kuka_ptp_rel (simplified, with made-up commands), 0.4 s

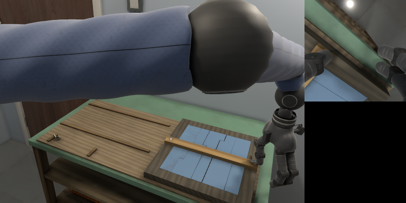R joints 107 54 -127 70 -71 16 -131, 836 -670 75, 0 -1 -100, -54 -84 1, 73, tips 0 -50 175, 15 45 176, -15 46 177. Torso joints 636. Base. Camera 133 -842 648, 63 62 -47, 71 -71 1

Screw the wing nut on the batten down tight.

PTP_REL {A1 0.74, A2 1.88, A3 1.13, A4 5.97, A5 -0.56, A6 -2.56, A7 3.68}
GRIP(67.9)
SET_thumb({thumb_x 0.0, thumb_y 1.1, thumb_z -0.4})
